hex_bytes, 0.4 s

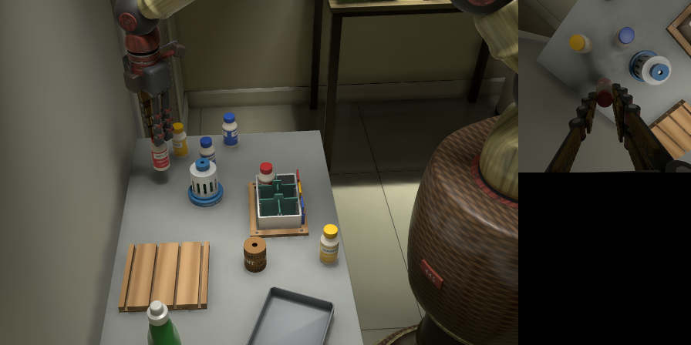R -236 765 1006, 0 100 1, 73 1 -68, 25. Base. Camera 914, -1 66 75, 100 2 0

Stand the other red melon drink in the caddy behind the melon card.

8D794F51C800800800DA0800800800
